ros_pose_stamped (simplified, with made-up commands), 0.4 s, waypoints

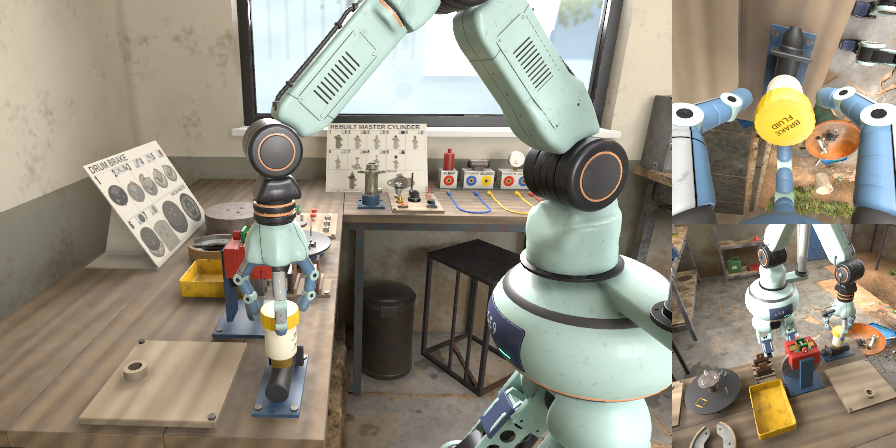R 468 104 133, 0 0 -100, -91 41 0, 69, tips 0 -42 146, 37 21 146, -36 21 146. Base. Camera 421 731 486, -6 -95 -32, -100 6 0
pose: {position: {x: 0.4679, y: 0.1040, z: 0.1330}, orientation: {x: 0.545, y: -0.839, z: 0.000, w: 0.000}}
gripper: {position: 0.0687}
thumb: {thumb_x: 0.0000, thumb_y: -0.0424, thumb_z: 0.1461}
index: {index_x: 0.0369, index_y: 0.0214, index_z: 0.1463}
middle: {middle_x: -0.0361, middle_y: 0.0214, middle_z: 0.1461}
base: {forward: 0.0000, left: 0.0000, turn_left: 0.000}

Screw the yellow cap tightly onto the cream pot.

pose: {position: {x: 0.4680, y: 0.1050, z: 0.1330}, orientation: {x: 0.704, y: -0.710, z: 0.000, w: 0.001}}
gripper: {position: 0.0559}
thumb: {thumb_x: 0.0000, thumb_y: -0.0357, thumb_z: 0.1462}
index: {index_x: 0.0306, index_y: 0.0181, index_z: 0.1464}
middle: {middle_x: -0.0297, middle_y: 0.0176, middle_z: 0.1462}
base: {forward: -0.0001, left: 0.0000, turn_left: 0.000}
